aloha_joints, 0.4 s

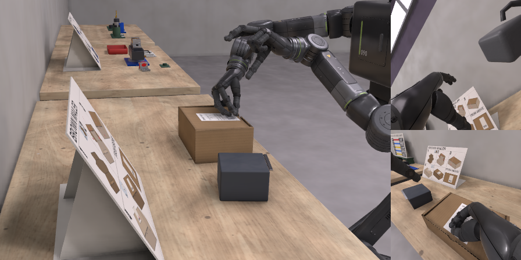R joints 82 24 -89 87 67 -39 67, 548 69 108, -14 54 -83, 97 26 1, 0, tips 14 43 124, 25 51 125, 6 59 122, -10 40 65, -22 39 59. L joints 46 27 -45 122 -30 -77 51, 566 156 283, 84 22 -49, -50 -1 -86, 96, tips 15 12 123, 23 -105 124, 6 -106 126, -10 -40 66, -21 -39 59. Torso joints 303. Base. Camera 979 1391 495, -22 -93 -31, -97 23 1
[0.805, 0.469, -0.780, 2.124, -0.515, -1.349, 0.884, 1.00, 0.015, 0.012, 0.123, 0.023, -0.105, 0.124, 0.006, -0.106, 0.126, -0.010, -0.040, 0.066, -0.021, -0.039, 0.059, 1.431, 0.415, -1.547, 1.515, 1.172, -0.685, 1.164, 0.00, 0.014, 0.043, 0.124, 0.025, 0.051, 0.125, 0.006, 0.059, 0.122, -0.010, 0.040, 0.065, -0.022, 0.039, 0.059, 0.303, 0.000, 0.000, 0.000]

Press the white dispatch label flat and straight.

[0.805, 0.469, -0.780, 2.124, -0.515, -1.350, 0.884, 1.00, 0.015, 0.012, 0.123, 0.023, -0.105, 0.124, 0.006, -0.106, 0.126, -0.010, -0.040, 0.066, -0.021, -0.039, 0.059, 1.446, 0.417, -1.537, 1.520, 1.195, -0.709, 1.154, 0.01, 0.015, 0.037, 0.125, 0.025, 0.056, 0.126, 0.006, 0.057, 0.125, -0.010, 0.040, 0.066, -0.021, 0.039, 0.060, 0.303, 0.000, 0.000, 0.000]
